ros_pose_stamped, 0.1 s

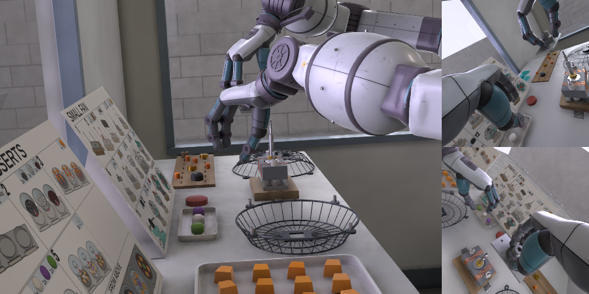R 709 -119 219, 0 0 -100, 87 50 0, 26, tips 22 34 153, 34 80 155, 8 81 154. L 744 97 147, 25 -24 -94, -69 64 -35, 40, tips 22 -28 153, 30 -88 154, 6 -88 154. Base. Camera 707 1263 386, 5 -98 -20, -100 -4 -5
right_pose: {position: {x: 0.7088, y: -0.1192, z: 0.2194}, orientation: {x: 0.502, y: 0.865, z: 0.002, w: 0.001}}
right_gripper: {position: 0.0260}
right_thumb: {thumb_x: 0.0216, thumb_y: 0.0341, thumb_z: 0.1532}
right_index: {index_x: 0.0345, index_y: 0.0802, index_z: 0.1547}
right_middle: {middle_x: 0.0084, middle_y: 0.0809, middle_z: 0.1543}
left_pose: {position: {x: 0.7442, y: 0.0970, z: 0.1468}, orientation: {x: -0.392, y: 0.903, z: -0.162, w: 0.069}}
left_gripper: {position: 0.0402}
left_thumb: {thumb_x: 0.0216, thumb_y: -0.0277, thumb_z: 0.1533}
left_index: {index_x: 0.0296, index_y: -0.0883, index_z: 0.1544}
left_middle: {middle_x: 0.0061, middle_y: -0.0884, middle_z: 0.1543}
base: {forward: 0.0000, left: 0.0000, turn_left: 0.000}

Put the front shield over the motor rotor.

right_pose: {position: {x: 0.6719, y: -0.0852, z: 0.2264}, orientation: {x: 0.501, y: 0.865, z: 0.001, w: 0.002}}
right_gripper: {position: 0.0111}
right_thumb: {thumb_x: 0.0245, thumb_y: 0.0627, thumb_z: 0.1441}
right_index: {index_x: 0.0318, index_y: 0.0660, index_z: 0.1505}
right_middle: {middle_x: 0.0078, middle_y: 0.0671, middle_z: 0.1494}
left_pose: {position: {x: 0.7439, y: 0.0971, z: 0.1469}, orientation: {x: -0.392, y: 0.903, z: -0.161, w: 0.069}}
left_gripper: {position: 0.0399}
left_thumb: {thumb_x: 0.0218, thumb_y: -0.0277, thumb_z: 0.1533}
left_index: {index_x: 0.0296, index_y: -0.0876, index_z: 0.1540}
left_middle: {middle_x: 0.0061, middle_y: -0.0876, middle_z: 0.1545}
